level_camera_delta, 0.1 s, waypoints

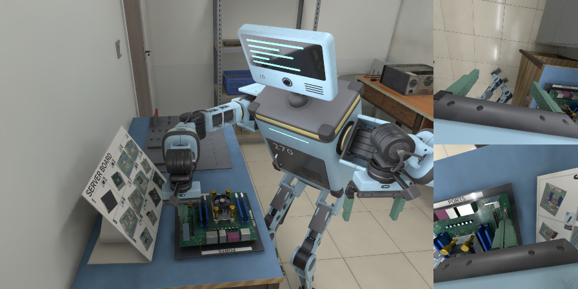R -109 651 715, -1 100 0, -99 -1 -11, 0. L 385 526 585, 1 100 0, -100 1 0, 110. Base. Camera 751, 0 48 88, 100 1 0

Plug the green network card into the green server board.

R500507500501500500501 L500500500 B500500500
